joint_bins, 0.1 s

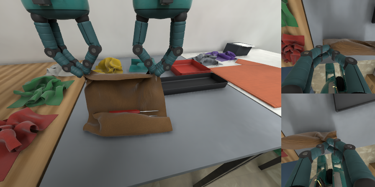R joints 84 49 -65 113 -91 94 3, 392 -95 159, -1 0 -100, -21 -98 0, 0, tips 0 -7 146, 12 4 147, -12 4 147. L joints 102 46 -87 104 -81 78 -23, 423 63 158, 0 0 -100, -17 -99 0, 0, tips 0 7 145, 12 -4 146, -12 -4 147. Torso joints 481. Base. Head -12 38. Camera 193 -18 249, 77 -17 -61, -21 -98 0

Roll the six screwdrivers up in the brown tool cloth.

129 128 128 129 129 129 129 0 128 128 128 128 128 128 128 128 128 128 129 128 129 128 128 129 0 128 128 128 128 128 128 128 128 128 128 128 128 128 128 128
